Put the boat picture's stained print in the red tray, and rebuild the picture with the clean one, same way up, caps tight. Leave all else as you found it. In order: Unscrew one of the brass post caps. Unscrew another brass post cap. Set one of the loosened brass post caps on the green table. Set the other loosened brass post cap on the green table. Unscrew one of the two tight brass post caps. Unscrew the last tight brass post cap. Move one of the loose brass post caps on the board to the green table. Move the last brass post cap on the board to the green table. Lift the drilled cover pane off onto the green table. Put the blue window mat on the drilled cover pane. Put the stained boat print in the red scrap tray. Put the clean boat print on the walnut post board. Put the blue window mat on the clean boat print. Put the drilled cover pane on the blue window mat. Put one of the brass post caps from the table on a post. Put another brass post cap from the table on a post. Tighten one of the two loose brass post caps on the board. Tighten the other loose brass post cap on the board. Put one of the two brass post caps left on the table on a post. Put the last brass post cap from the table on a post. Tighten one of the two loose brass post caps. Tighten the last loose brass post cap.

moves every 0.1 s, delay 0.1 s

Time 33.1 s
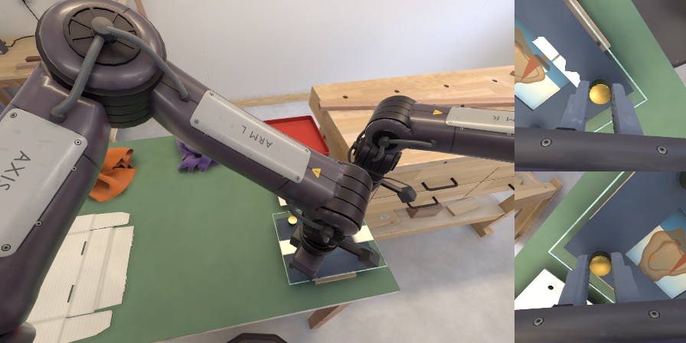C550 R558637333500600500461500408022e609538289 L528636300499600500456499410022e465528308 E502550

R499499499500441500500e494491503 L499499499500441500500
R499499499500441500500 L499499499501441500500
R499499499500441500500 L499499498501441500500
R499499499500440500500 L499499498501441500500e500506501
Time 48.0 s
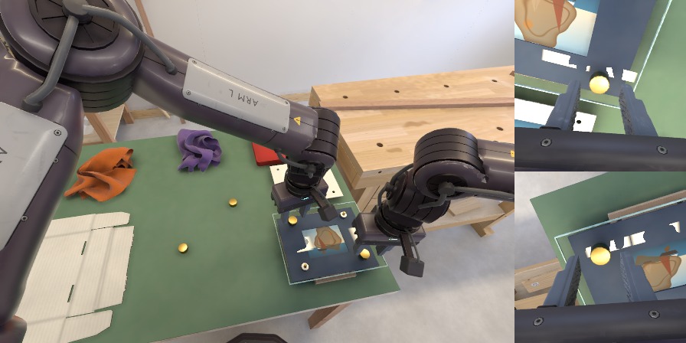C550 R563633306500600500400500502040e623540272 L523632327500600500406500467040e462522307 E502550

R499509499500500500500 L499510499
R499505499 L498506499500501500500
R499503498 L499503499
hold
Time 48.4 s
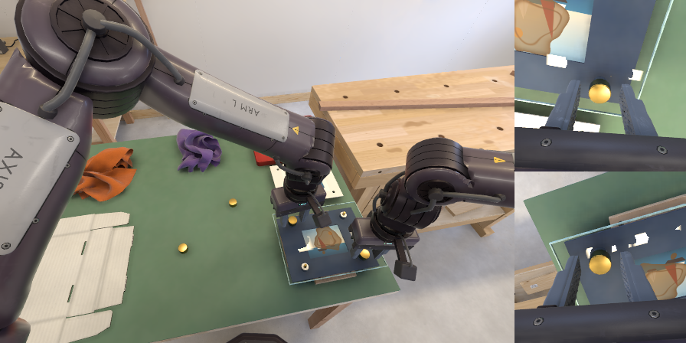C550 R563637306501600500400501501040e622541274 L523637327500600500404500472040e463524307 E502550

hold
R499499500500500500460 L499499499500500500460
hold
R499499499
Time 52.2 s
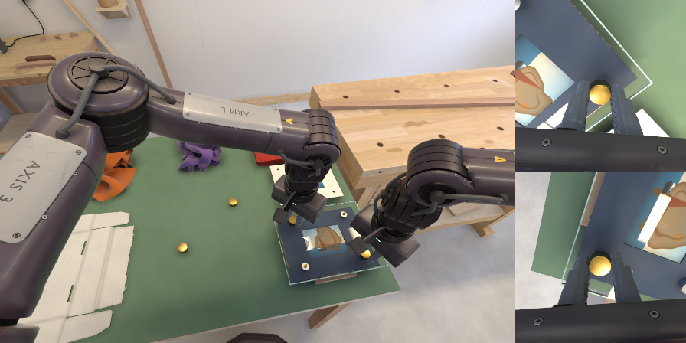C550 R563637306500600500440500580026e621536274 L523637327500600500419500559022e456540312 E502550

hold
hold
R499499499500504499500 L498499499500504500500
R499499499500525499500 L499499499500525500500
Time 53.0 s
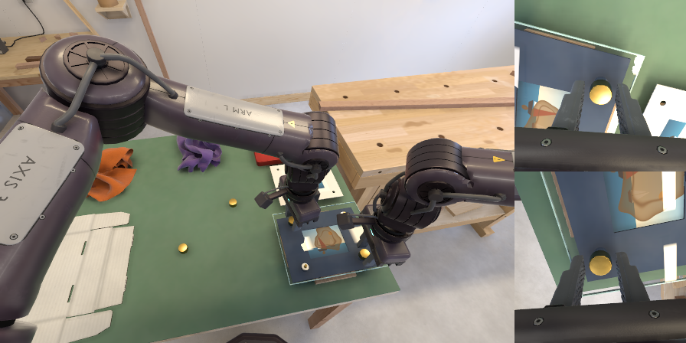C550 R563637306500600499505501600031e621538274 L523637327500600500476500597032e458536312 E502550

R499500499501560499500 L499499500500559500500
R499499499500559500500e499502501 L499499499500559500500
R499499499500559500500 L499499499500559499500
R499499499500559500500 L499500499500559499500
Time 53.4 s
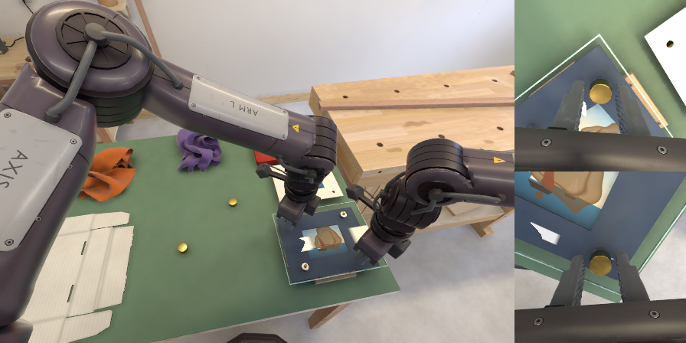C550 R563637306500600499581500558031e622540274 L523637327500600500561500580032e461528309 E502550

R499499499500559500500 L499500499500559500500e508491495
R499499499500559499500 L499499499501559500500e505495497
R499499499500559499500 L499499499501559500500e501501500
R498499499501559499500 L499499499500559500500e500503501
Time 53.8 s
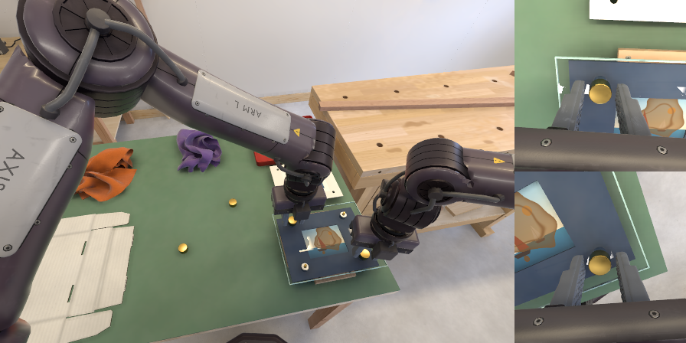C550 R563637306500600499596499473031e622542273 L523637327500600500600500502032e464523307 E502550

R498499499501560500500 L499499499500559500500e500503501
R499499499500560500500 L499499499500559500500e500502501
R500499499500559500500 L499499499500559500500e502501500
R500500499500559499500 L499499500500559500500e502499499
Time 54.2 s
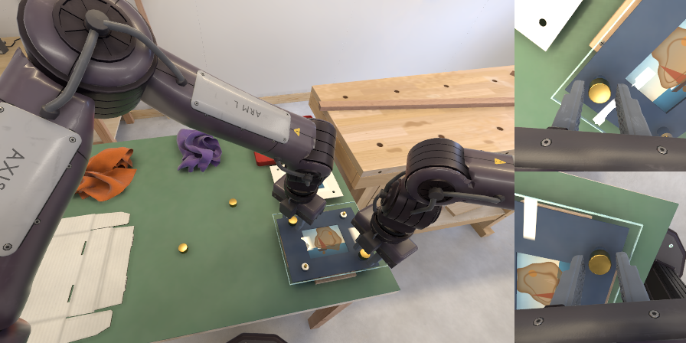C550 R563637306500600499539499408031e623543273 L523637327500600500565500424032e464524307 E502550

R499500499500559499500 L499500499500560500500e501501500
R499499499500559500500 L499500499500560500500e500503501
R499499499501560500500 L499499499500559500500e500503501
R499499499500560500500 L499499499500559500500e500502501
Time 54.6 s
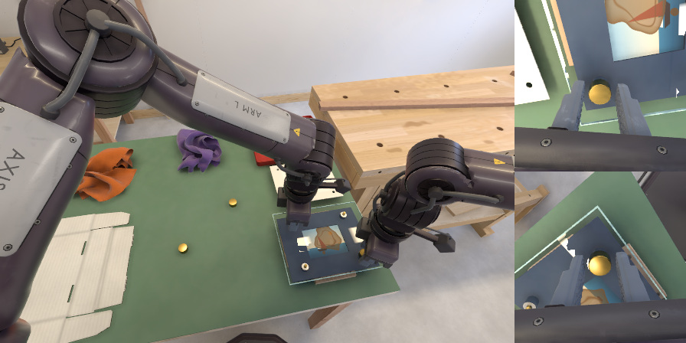C550 R563637306500600499453500412031e623545273 L523637327500600500480500402032e464524307 E502550

R499499499500559500500 L499499499500559500500e502499499
R499499499500559500500 L499499499500559500500e503499499
R499499499500555499468 L499499499500555500468
R499499499500534499500 L499500499500535500500
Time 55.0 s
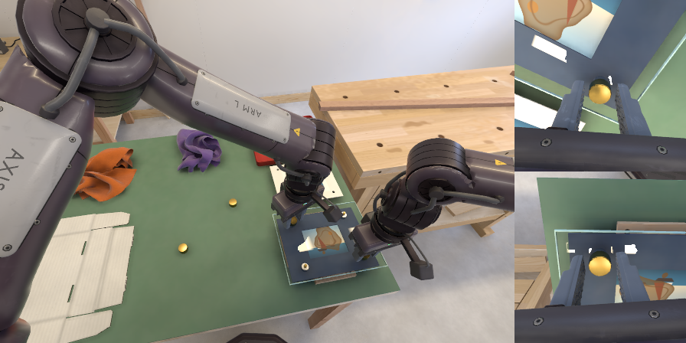C550 R563637306500600499402500481031e623546272 L523637327500600500412500453032e464524307 E502550

R499500499500512500500
hold
R499499499 L499499499
hold
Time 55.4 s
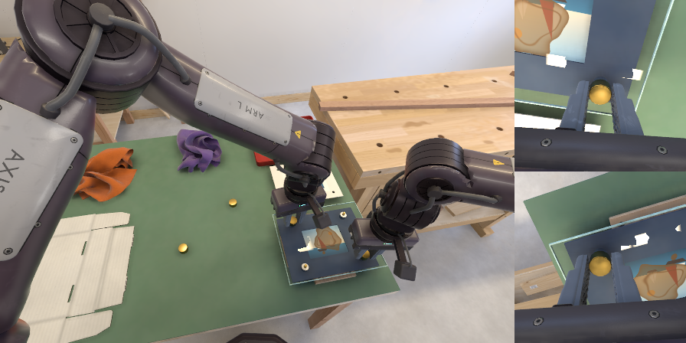C550 R563637306500600499400500501022e623547273 L523637327500600500404500472022e466522305 E502550

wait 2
R499499499500475500500 L499499499500475500500
R499499499500450500500e500495501 L499499499500450500500
R499499499500442500500 L499499499500442500500
R499499499500441500500 L499499499500442499500
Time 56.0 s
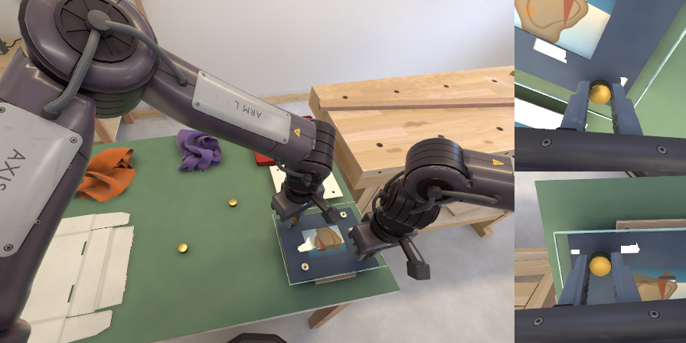C550 R563637306501600499406500465022e623546273 L523637327500600500421500439021e463525307 E502550

R499499499500441500500 L499499499500441499500
R499499499500441500500e499495501 L499499499500440500500
R499499499499441500500 L499499499500440500500
R499499498499440500500 L499499499500441500500
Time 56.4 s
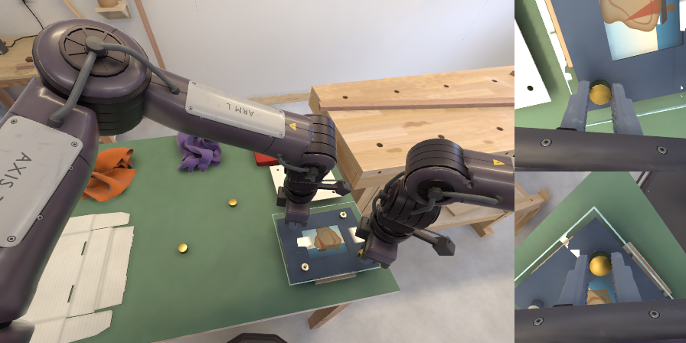C550 R563637306501600500468500405022e623545273 L523637327500600500497500400021e459533311 E502550

R499499498499441500500 L499499499500441500500
R499499498499441500500e499495502 L499499499500441499500e497511502
R499499498499441500500 L499499499500441499500e498505501
R499499498499440500500 L499499498500441500500e502502500
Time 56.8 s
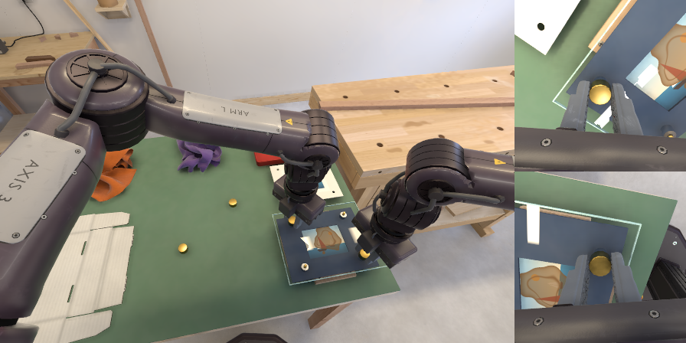C550 R563637306500600500554500416022e623543273 L523637327500600500577500436021e456540312 E502550

R499499498499440500500 L499499498500441500500e501501500
R499499498500441500500 L499499498500441500500e501501500
R499499498500441500500 L499499498500441500500e501501500
R499499498500440500500 L499499498500441500500e501501500
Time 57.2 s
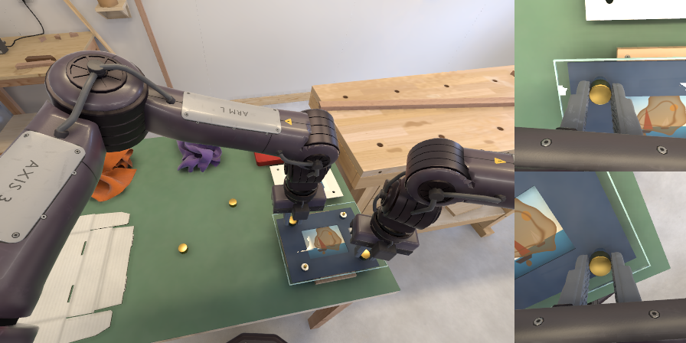C550 R563637306500600500599500489022e622541273 L523637327500600500598500519021e456540312 E502550

R499499498500440500500 L499499499500440500500e501501500
R499499498499441500500 L500499499500440500500e503497499
R500499498499441500500 L500499499500441500500e501501500
R500499498500441500500 L500499499500441500500e502502500
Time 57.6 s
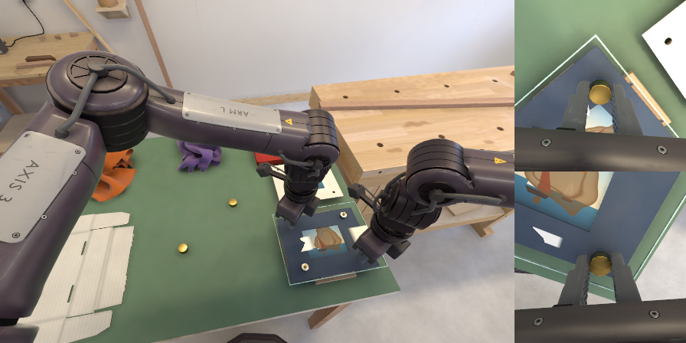C550 R563637306500600500570500571022e622540273 L523637327500600500546500589021e456540312 E502550

R500499498500441500500 L499499499500441499500e500499500
R500499499499441500500 L499499499500441499500e501501500
R500499499499440500500 L499499499500440500500e501502500
R500499499500444500510 L499499499500445500510
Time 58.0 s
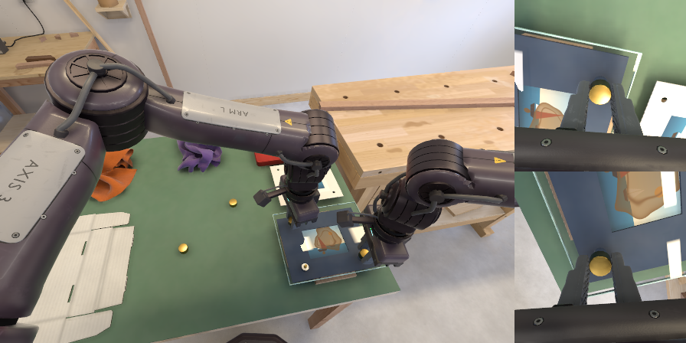C550 R563637306500600500489500599022e622538274 L523637327500600500460500592021e456540312 E502550

R500499499500465499509 L499499499500466500500e499506501
L499499499500487500500
hold
hold
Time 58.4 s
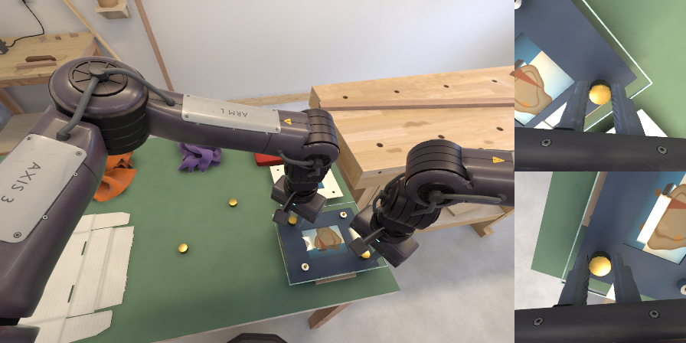C550 R563637306500600500439500580022e621537274 L523637327500600500419500558031e456542313 E502550

R499499499500500500500
hold
R499499499
R499499499500504500500 L499499499500505500500
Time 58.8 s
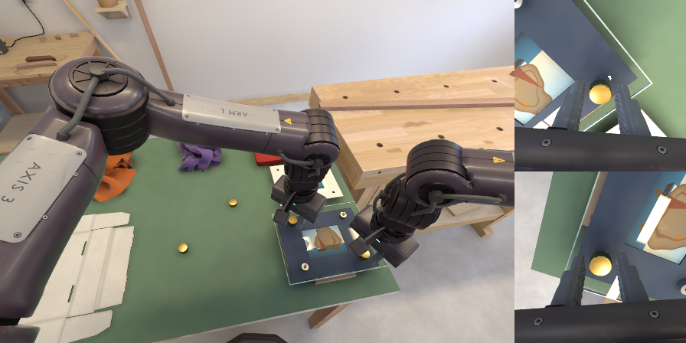C550 R563637306500600500439500580031e621537274 L523637327500600500419500558031e455542313 E502550

R499499499500525500500 L499499499500525500500
R499499499500547499500 L499499499500547500500e506486497
R499499499500557499500 L499499499500557500500
R499499499501559500500e500503500 L499499498500559500500
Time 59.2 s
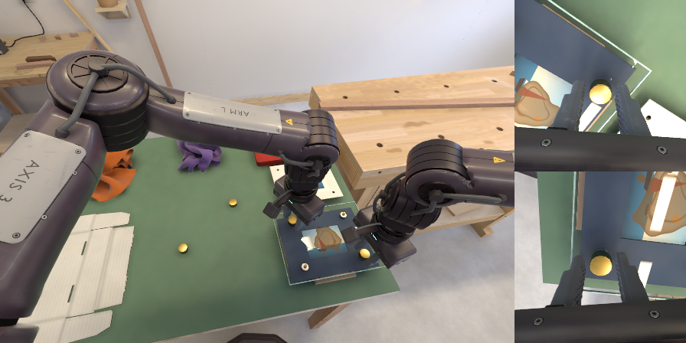C550 R563637306501600499472501596031e621538274 L523637327500600500445500584031e456539312 E502550

R500500499501560500500 L499499498500559500500
R499499499500560500500 L499499499500559500500e510480493
R499499499500559500500 L499499499500560500500
R499499499500559500500e499502501 L499499499500559500500
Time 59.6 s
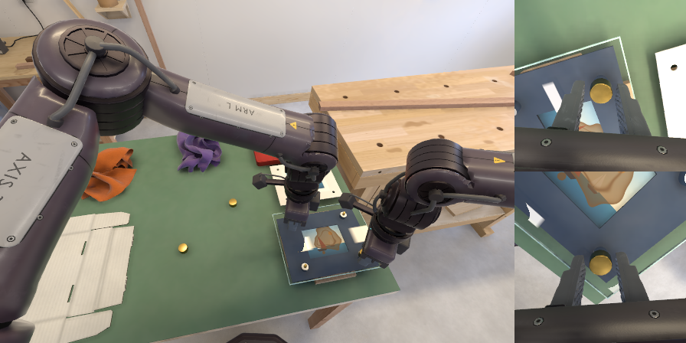C550 R563637306500600499557500582031e622540274 L523637327500600500531500595031e460531310 E502550

R499499499500559500500 L499500499500559499500
R499499499501559499500 L498499500500559499500e506491495
R499499499501560499500 L499499499500559500500e504497498
R499499499500559500500 L499499499501559500500e502501500
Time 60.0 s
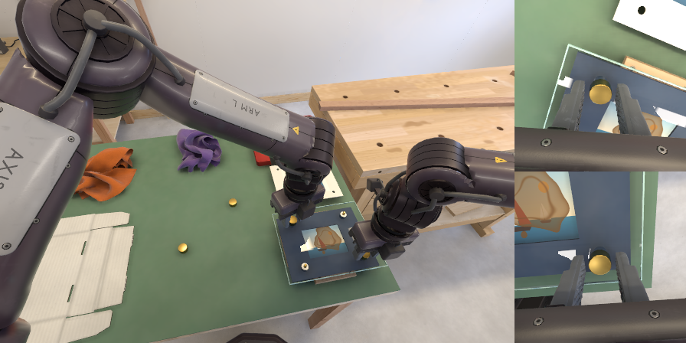C550 R563637306500600500600500507031e622541273 L523637327500600500594500535031e463524307 E502550

R499499499500559500500 L499500499501559500500e502501500
R499500499500559500500 L499499499500559500500e501501500
R499500499500559500500 L499499499500559500500e500502501
R499499499500559499500 L499499499500559500500e500502501
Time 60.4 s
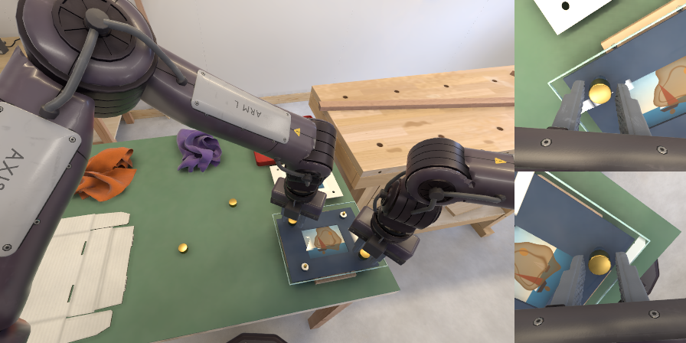C550 R563637306500600499567500426031e623543273 L523637327500600500586500449031e464524307 E502550

R499499500500560499500 L499500499500559500500e501501500
R499499499501559500500 L499499499500559500500e501502500
R499499499501559500500 L499499499500560500500e502500499
R499499499500559500500 L499499499500559500500e501501500
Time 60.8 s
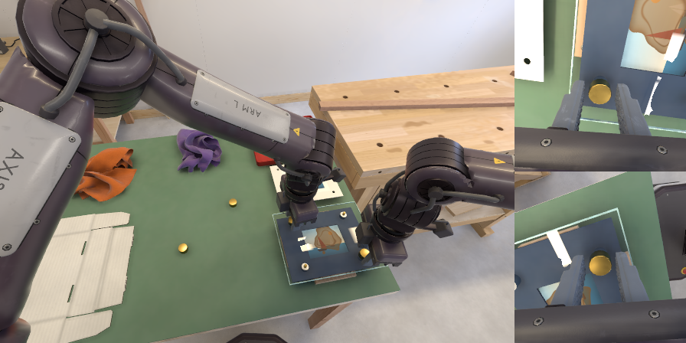C550 R563637306500600500484500401031e623544273 L523637327500600500514500401031e464524307 E502550

R499499499500559500500 L499499499500559500500e501503501
R499500499500560500500 L499500499500559500500e501502501
R499499499500560500500 L499500499500559500500
R499499499500555500469 L499499499500555500469
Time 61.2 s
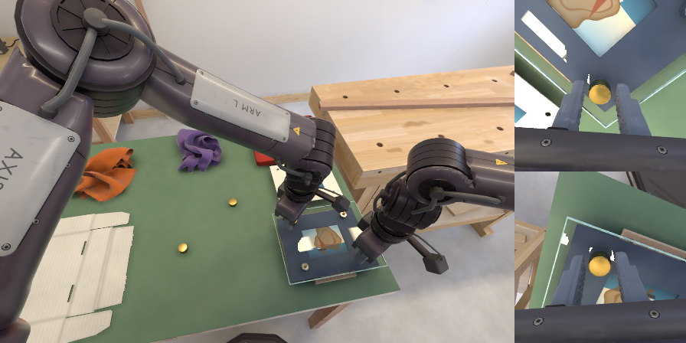C550 R563637306500600500413500451031e623545272 L523637327500600500432500427031e464524307 E502550

R499500498500534500500 L499499499500535500500
R499499499500512500500
L499499499
hold
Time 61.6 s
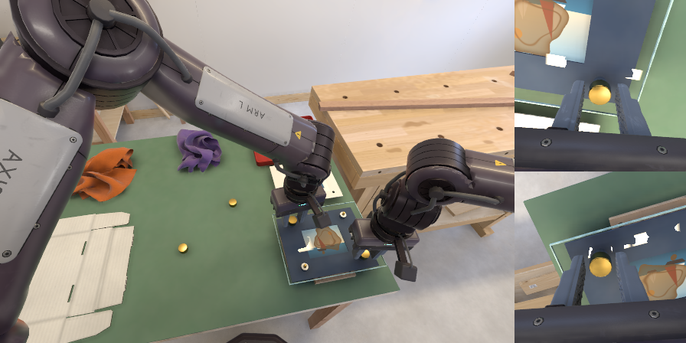C550 R563637306500600500400500501027e623547272 L523637327500600500404500472031e466520305 E502550

hold
hold
hold
R499499499500475500500 L499499499500476500500e492514508
R499499499500450500500e498495503 L499499499500451500500e485525514
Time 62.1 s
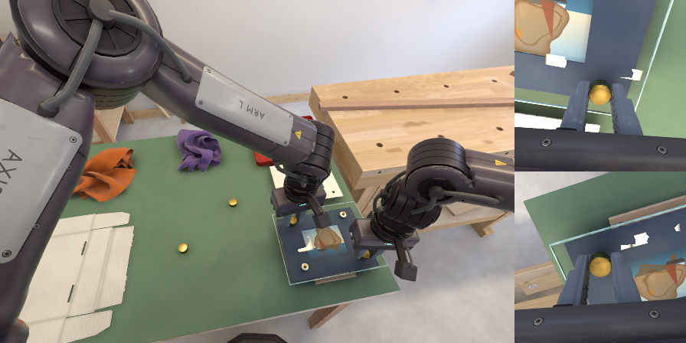C550 R563637306500600500400500496022e623547272 L523637327500600500405500467021e466520305 E502550

R499499499500442500500 L499499499500441499500
R498499499500441500500 L499499499500440499500
R499499499500441500500 L499499499500441500500
R499499499500441500500e497495503 L500499499500441500500
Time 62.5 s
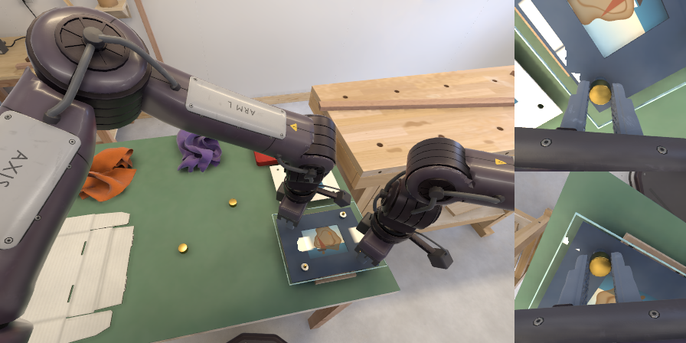C550 R563637306500600499439500421022e623545272 L523637327500600500465500406021e460529309 E502550

R499499499500441500500 L499499499500441499500
R498499499500440500500 L499499499500441499500e496515504
R498499499500440500500 L499499499500441500500
R498499498499441500500 L499499499500441500500e500512502
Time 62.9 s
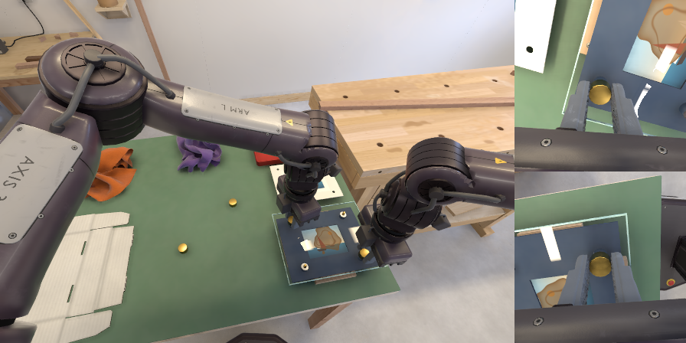C550 R563637306501600500524500403022e623543273 L523637327500600500551500414021e456537312 E502550

R499499498499441500500 L499499498500441500500e499506501
R499499498499441500500 L499499498500440500500e502503500
R499499498499441500500 L499499498500441500500e504499499
R499499498500441500500 L500499498500441500500e502501500
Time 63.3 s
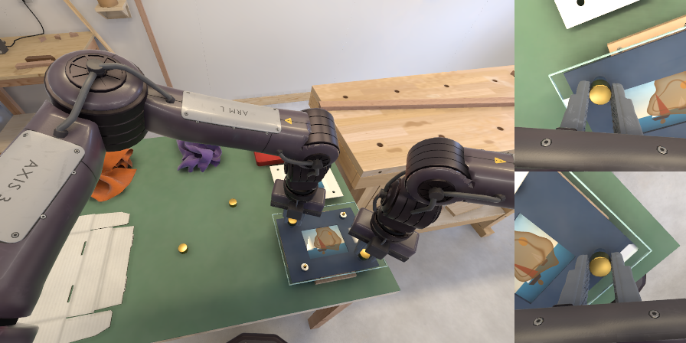C550 R563637306500600500590500457022e623542273 L523637327500600500599500486021e456540312 E502550

R499499498500440500500 L500499498500441500500e502501500
R499499498499440500500 L500499498500441500500e501500500
R500499498499441500500 L500499498500441500500e501502500
R500499498500441500500 L500499498500441500500e501502500
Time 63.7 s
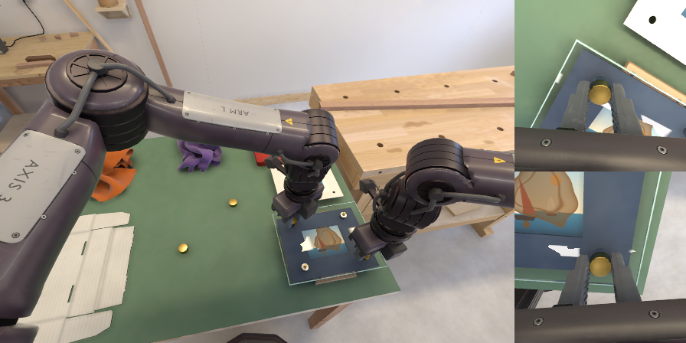C550 R563637306500600500590500544022e622541273 L523637327500600500573500568021e456540312 E502550

R500499498500441500500 L500499498500440499500e500500500
R500499498499440500500 L500499498500440499500e501501500
R501499498499440500500 L500499499500441500500e501501500
R501499498500441500500 L500499499500441500500e501501500
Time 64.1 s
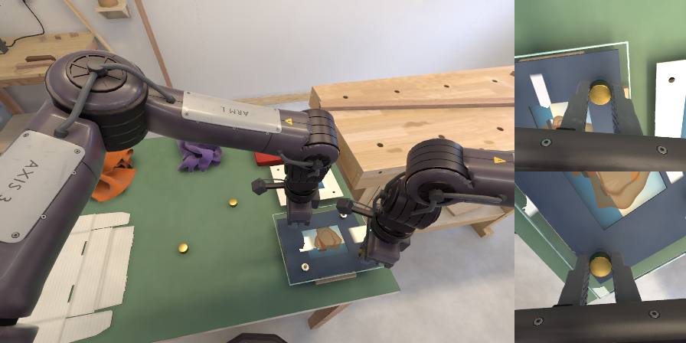C550 R563637306500600500521500598022e622539274 L523637327500600500492500600021e456540312 E502550

R500499498500441500500 L500499499500441500500e501501500
R500499499500445499510 L499499499500444500510e498505501
R500499499500466499509 L499499499500465500500
R500499499500487499500 Le501501500
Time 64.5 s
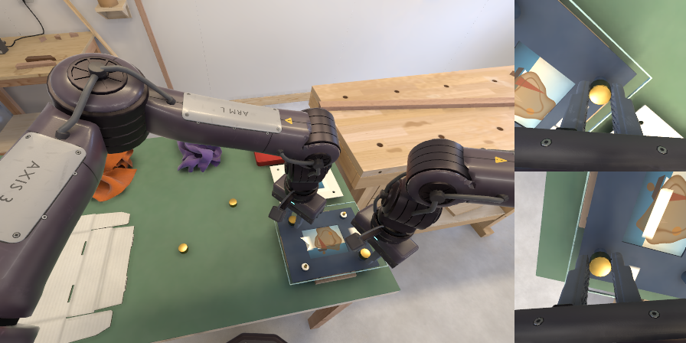C550 R563637306500600500443500582022e622538274 L523637327500600500421500562021e456541313 E502550

hold
L499499499500500500500
hold
R499499499500505500500 L499499499500504500500
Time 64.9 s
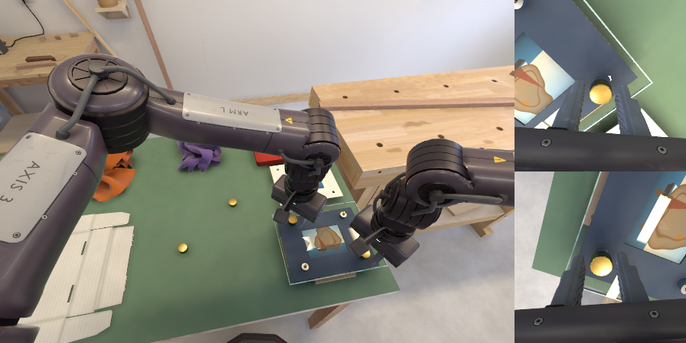C550 R563637306501600500439500579031e621537274 L523637327500600500419500558031e456541313 E502550

R499499499500525500500 L499499499500525500500
R499499499500547500500e500502501 L499499499500547500500e505486497
R499499499500557500500 L499499499500557500500
R499499500501559500500 L499499499500559500500e508482495
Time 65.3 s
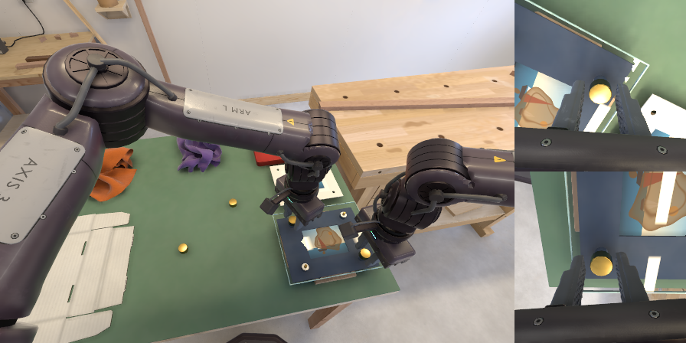C550 R563637306500600499483501598031e622538274 L523637327500600500455500589031e457538312 E502550

R499500499501560500500 L498500499500559499500
R499499499500560500500e500503501 L499500499500559499500e509482493
R499499499500559500500 L499499499501559500500
R499499499500559500500 L499499499501560500500
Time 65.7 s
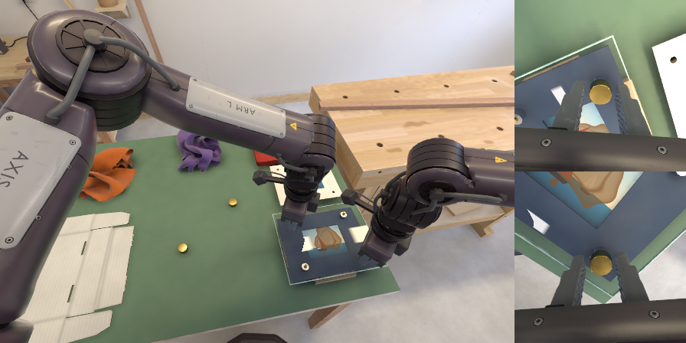C550 R563636306500600499566500575031e622540273 L523637327500600500541500591031e460530310 E502550

R499499499500559500500e501503500 L499499499500559500500
R499499499500559499500 L499499499500559500500e507491495
R499500499500559499500 L499499499500559500500e502499499
R499500499500560499500 L498500499500559500500e500503501
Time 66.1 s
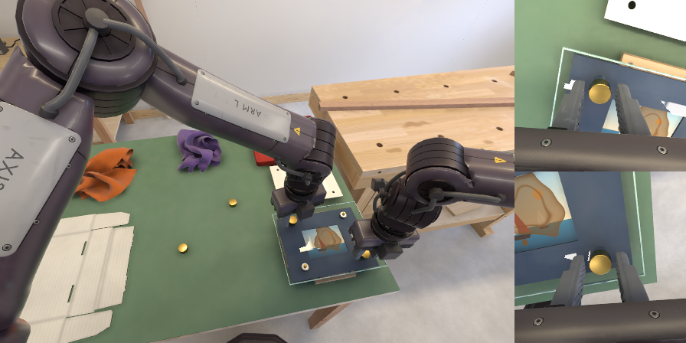C550 R563637306500600499600500496031e622541273 L523637327500600500597500525031e464523307 E502550

R499499500501560500500 L499499499500559500500e501501500
R499499499501559500500 L499499499500559500500e502499499
R499499498500559500500 L499499499500559500500e500502501
R499499499500559500500 L499499499500559500500e500502501
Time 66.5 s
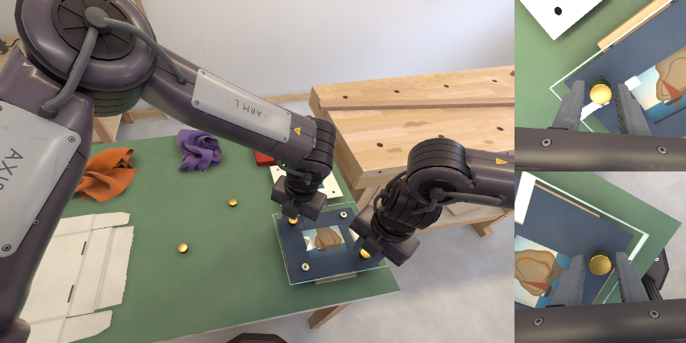C550 R563637306500600500559500419031e623543273 L523637327500600500580500440031e464523306 E502550

R499499500500559499500 L499500499500559499500e501501500
R499499499500560499500 L499500499500560499500e501501500
R499499499500560500500 L499499499500560500500e502502500
R499499499501559500500 L499499499501559500500e503500499
